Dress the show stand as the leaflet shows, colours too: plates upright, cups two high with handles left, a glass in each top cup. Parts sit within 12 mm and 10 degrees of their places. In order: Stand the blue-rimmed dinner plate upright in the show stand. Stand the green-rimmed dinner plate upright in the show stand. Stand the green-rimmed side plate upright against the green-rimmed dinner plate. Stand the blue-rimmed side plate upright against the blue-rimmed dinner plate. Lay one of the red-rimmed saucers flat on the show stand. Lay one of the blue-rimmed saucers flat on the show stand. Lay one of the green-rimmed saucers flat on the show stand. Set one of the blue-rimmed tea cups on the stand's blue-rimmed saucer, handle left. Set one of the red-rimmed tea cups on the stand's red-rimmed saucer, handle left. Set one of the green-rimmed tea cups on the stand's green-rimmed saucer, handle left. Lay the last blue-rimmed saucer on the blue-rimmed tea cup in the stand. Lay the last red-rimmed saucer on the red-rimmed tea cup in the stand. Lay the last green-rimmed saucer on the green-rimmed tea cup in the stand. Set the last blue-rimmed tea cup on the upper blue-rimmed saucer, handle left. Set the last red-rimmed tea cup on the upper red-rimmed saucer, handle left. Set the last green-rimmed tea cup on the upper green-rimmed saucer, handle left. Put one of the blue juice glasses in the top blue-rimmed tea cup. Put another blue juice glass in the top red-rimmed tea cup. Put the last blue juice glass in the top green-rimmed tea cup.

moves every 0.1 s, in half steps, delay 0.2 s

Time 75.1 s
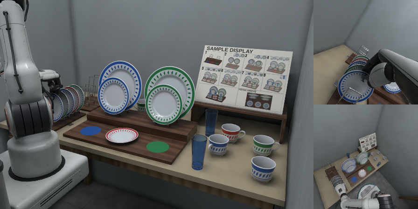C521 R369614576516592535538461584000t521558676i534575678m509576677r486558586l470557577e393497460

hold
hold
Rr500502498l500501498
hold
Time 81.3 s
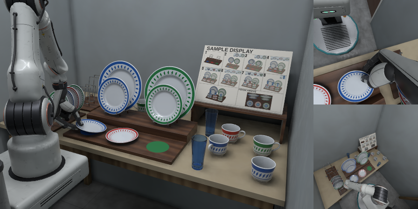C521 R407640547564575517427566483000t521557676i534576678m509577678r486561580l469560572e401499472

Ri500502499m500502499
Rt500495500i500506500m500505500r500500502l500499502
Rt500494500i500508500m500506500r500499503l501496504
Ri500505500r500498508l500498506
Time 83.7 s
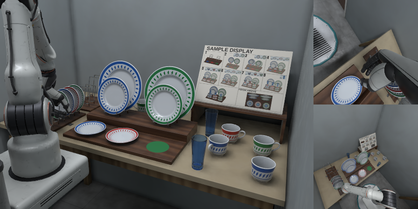C521 R391625550560579510421556526018t521547676i534586678m509586678r486557594l470555584e402495457

R482476520521530512500
R482476522521532512500
R484476521519530512500
R486476521519530512500
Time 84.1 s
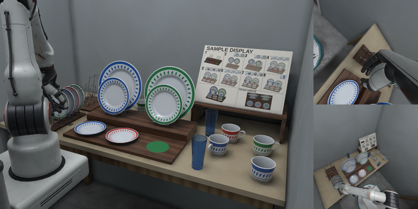C521 R387620555555583508426544552018t521547676i534586678m509586678r486557594l470555584e402495453

R486476523519530514500
R486476523519530514500
R488476523519530514500
R488476521519532514500
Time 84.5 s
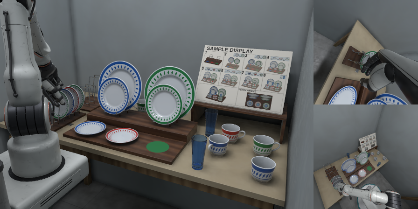C521 R383615560548587507437529573018t521547676i534586678m509586678r486557594l470555584e403494450

R488476523519530514500
R488474523521530514500
R490474523521530516500
R490476523519530516500
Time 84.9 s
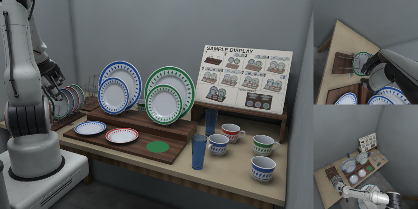C521 R380611565540591508454512588018t521547676i534586678m509586678r486557594l470555584e403494449

R490476523519530516500
R490478521519530516500
R492480521521530516500
R492482523521530516500
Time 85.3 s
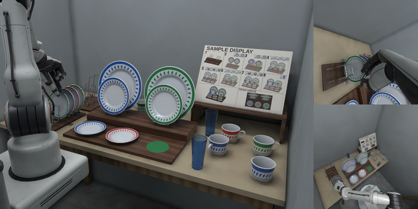C521 R376606571532594513475495597018t521547676i534586678m509586678r486557594l470555584e403494448

R492486523521530516500
R494490524521530516500
R494494524521530516500
R496498524521530516500
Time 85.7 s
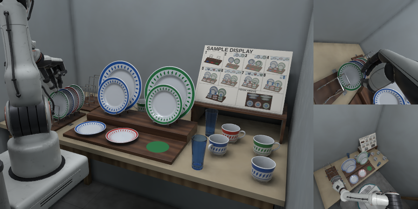C521 R374603577524595520499479598018t521547676i534586678m509586678r486557594l470555584e402494449

R498504522521530516500
R500506520519528514500
R500508516517524512500
R499508512515518510500
